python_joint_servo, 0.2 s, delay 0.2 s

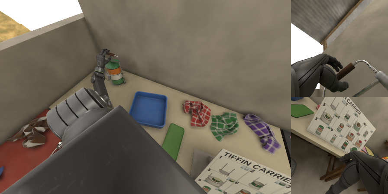R joints 28 118 -133 133 -88 -46 150, 59 -400 903, 0 0 -100, 100 0 0, 81, tips 13 -10 103, 18 89 104, 3 90 105, -11 90 102, -24 88 86. L joints 7 25 69 64 138 -59 -115, 374 693 1066, 94 35 2, 3 -3 -100, 36, tips 12 -15 105, 20 -64 106, 5 -64 105, -8 -34 56, -18 -33 49. Torso joints 799. Base. Head 45 55. Camera 101 51 1459, 40 40 -82, 71 -71 0
right.servo_j([0.482, 2.052, -2.327, 2.325, -1.533, -0.802, 2.614])
right.gripper.move(0.081)
right.move_thumb(0.013, -0.010, 0.103)
right.move_index(0.018, 0.089, 0.104)
right.move_middle(0.003, 0.090, 0.105)
right.move_ring(-0.011, 0.090, 0.102)
right.move_little(-0.024, 0.088, 0.086)
left.servo_j([0.124, 0.434, 1.204, 1.121, 2.408, -1.024, -2.016])
left.gripper.move(0.036)
left.move_thumb(0.012, -0.015, 0.105)
left.move_index(0.020, -0.064, 0.106)
left.move_middle(0.005, -0.064, 0.105)
left.move_ring(-0.008, -0.034, 0.056)
left.move_little(-0.018, -0.033, 0.049)
torso.move(0.799)
base.move(0.000, 0.000, 0.000)
head.move(0.786, 0.962)

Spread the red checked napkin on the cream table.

left.servo_j([0.069, 0.392, 1.236, 1.210, 2.412, -1.014, -1.972])
left.gripper.move(0.037)
left.move_thumb(0.013, -0.015, 0.104)
left.move_index(0.021, -0.064, 0.106)
left.move_middle(0.005, -0.063, 0.105)
left.move_little(-0.018, -0.033, 0.050)
head.move(0.784, 0.961)
